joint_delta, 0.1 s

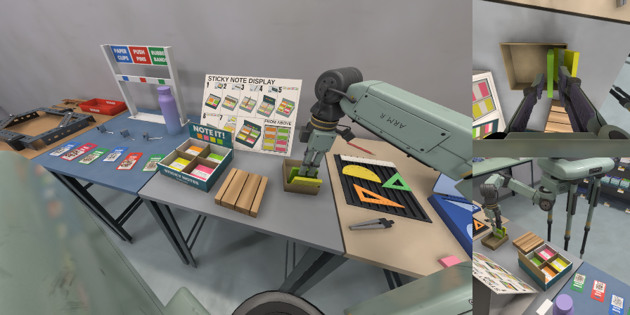R joints 48 112 -72 106 -64 99 128, 654 82 97, 0 0 -100, -90 -44 0, 24. Torso joints 603. Base. Camera 225 50 443, 62 45 -64, 58 -81 0

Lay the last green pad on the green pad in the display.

R503495493509494491505483 B500500500
